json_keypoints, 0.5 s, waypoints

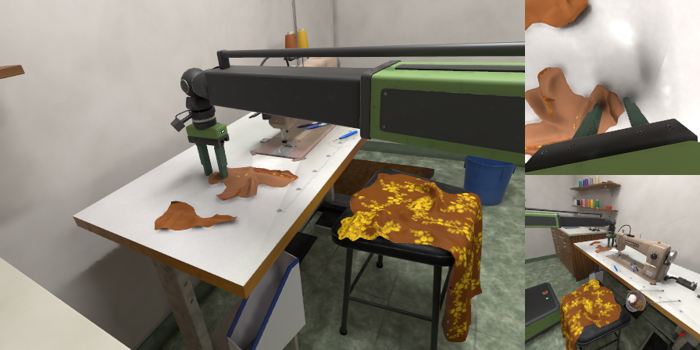R 911 -187 774, 0 0 -100, 100 -1 0, 48. Camera 318 400 1175, 52 -71 -47, -84 -53 -14
{"arm": {"points": [911.2, -187.1, 893.9, 877.1, -186.3, 773.9, 945.3, -186.8, 773.9]}}

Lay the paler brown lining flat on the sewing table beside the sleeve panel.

{"arm": {"points": [911.0, -187.1, 919.3, 877.0, -186.3, 799.3, 945.2, -186.8, 799.3]}}
